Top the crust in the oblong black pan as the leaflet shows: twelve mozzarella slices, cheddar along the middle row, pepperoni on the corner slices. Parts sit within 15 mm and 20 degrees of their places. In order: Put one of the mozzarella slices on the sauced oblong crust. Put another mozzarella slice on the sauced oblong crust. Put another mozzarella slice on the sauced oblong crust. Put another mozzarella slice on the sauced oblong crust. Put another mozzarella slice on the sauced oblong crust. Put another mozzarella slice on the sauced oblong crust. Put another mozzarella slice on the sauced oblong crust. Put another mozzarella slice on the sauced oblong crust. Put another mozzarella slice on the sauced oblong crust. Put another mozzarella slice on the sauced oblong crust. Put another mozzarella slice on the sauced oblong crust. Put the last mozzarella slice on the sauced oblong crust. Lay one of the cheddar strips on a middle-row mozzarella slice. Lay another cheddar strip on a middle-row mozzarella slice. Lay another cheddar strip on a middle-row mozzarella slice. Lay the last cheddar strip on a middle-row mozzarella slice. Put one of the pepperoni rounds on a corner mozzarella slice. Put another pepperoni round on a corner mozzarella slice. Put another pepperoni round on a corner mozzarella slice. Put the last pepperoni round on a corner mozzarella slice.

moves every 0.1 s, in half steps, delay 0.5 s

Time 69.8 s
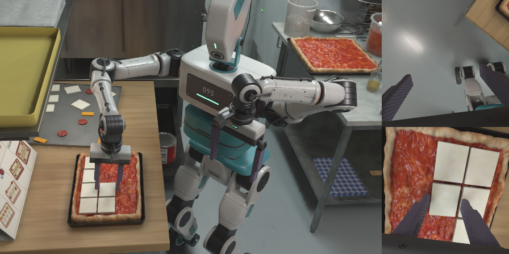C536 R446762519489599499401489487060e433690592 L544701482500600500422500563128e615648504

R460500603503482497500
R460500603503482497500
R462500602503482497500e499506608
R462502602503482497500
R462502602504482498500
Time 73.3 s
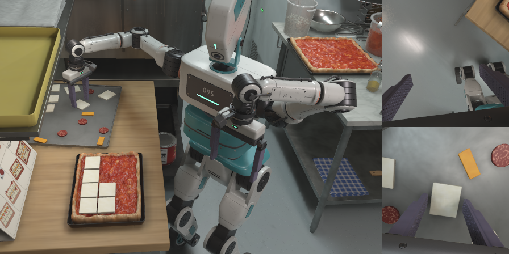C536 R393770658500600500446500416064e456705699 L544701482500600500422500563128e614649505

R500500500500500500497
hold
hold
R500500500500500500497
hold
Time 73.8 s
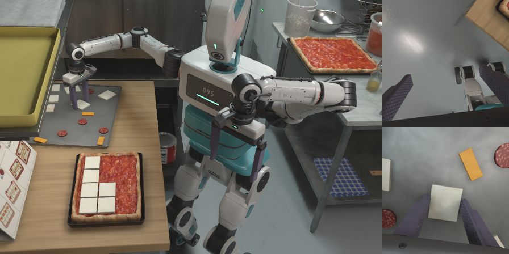C536 R393773657500600500446500416058e456705699 L544701482500600500422500563128e614649505

hold
R500500500500500500497
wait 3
R500502500500500500497
R500502500500500500496
hold
hold
R500486500
R501470496499502502500
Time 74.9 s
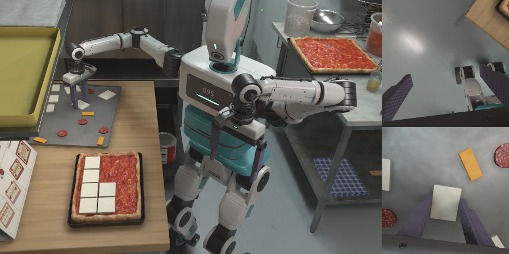C536 R393773657500600500446500416050e456705699 L544701482500600500422500563128e614649505

R508462478499506502500
R519462453499512502500
R531474428497516500500e482502487
R538490411497518500500e473504479
R540498402499520502500
R541500401499520502500
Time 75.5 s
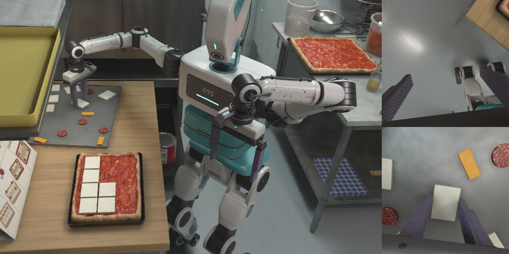C536 R393770657500600500446500416048e456705699 L544701482500600500422500563128e614649505

R543500402497520500500
R541498401497520500500
R541494401497520500500
R540488402497520500500
R540480405496520502500
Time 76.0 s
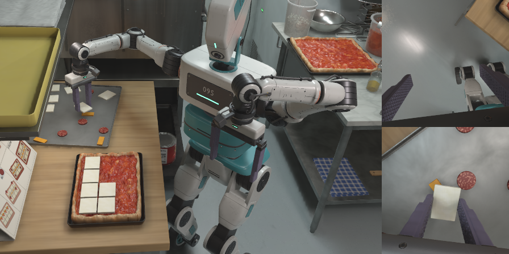C536 R402764637498600499434498425048e451705696 L544701482500600500422500563128e615648504

R540474405496520502500
R540478405499520502500
R540486402499520502500
R540494402496520502500e464474407
R540498402496520502500
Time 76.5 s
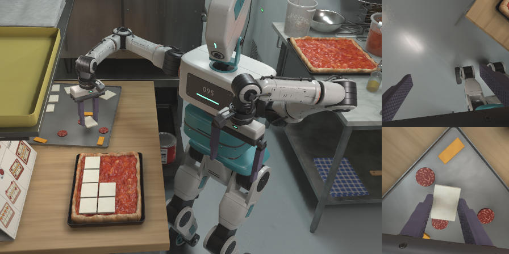C536 R413763610496600498421496439048e437700683 L544701482500600500422500563128e615648504

R540498402497520503500
R543500402499518502500
R540500402499518502500
R540500402497520503500
R542500404497520503500e508488396
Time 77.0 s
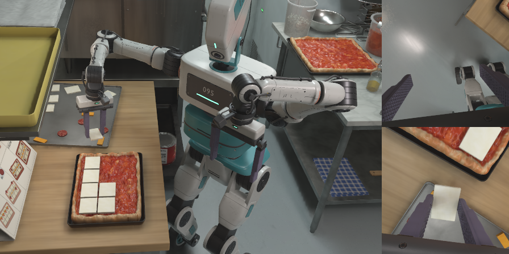C536 R424759583494600497411493456048e425694660 L544702482500600500422500563128e615649504

R540502405497518503500e517486398
R533508420499516502500
R524514439497512500500
R514516462497508500500
R507514482499504502500
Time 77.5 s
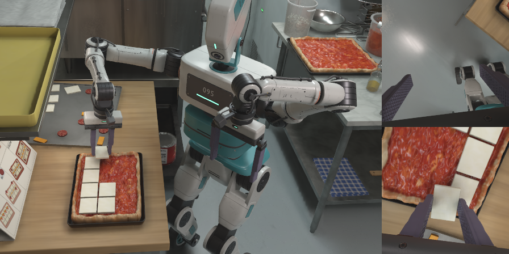C536 R435758556491600498404490473048e421689629 L544701482500600500422500563128e614649505

R502508494499502502500
hold
hold
R499510502
R500518500500500500512
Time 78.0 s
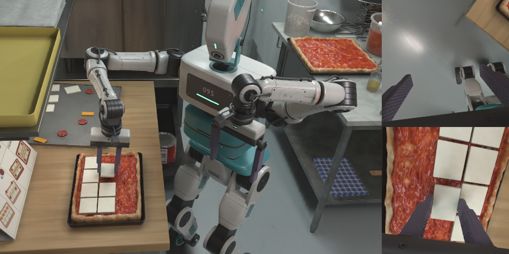C536 R443761537489599499402489487048e425689608 L544701482500600500422500563128e615648505

R500516500
R500508500
hold
hold
hold
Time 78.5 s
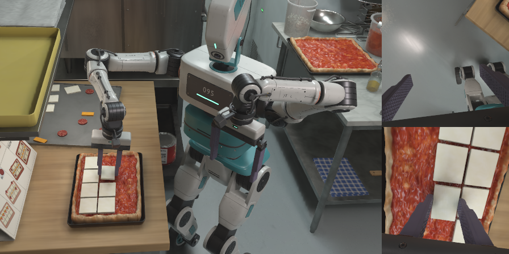C536 R444763536488599499401488488048e425690607 L544701482500600500422500563128e615649504

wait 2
R498484499
R497470503500502500500
R487468524498510499500
R474476549500518497508
R459486571500526497500e481492574
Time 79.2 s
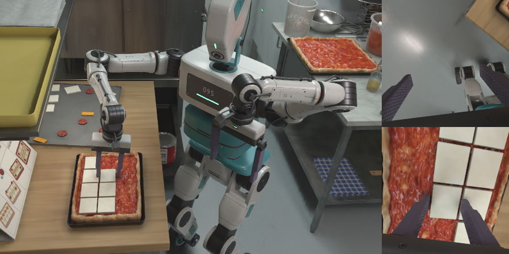C536 R444765536488599499401488488060e425691607 L544701482500600500422500563128e615649504

R452494585500530497500e482498588
R448500590501532498500e486502592
R447500589501532498500
R445500587503532497500
R443500586501532496500
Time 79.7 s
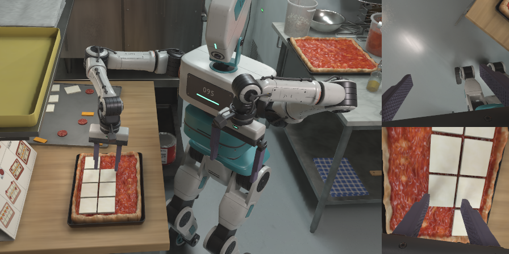C536 R441759541489599499401489495060e424689613 L544701482500600500422500563128e615649504

R442500585500532497500
R442500585501532498500
R440500583501532498500
R439502582500532500500
R439510582498532499500
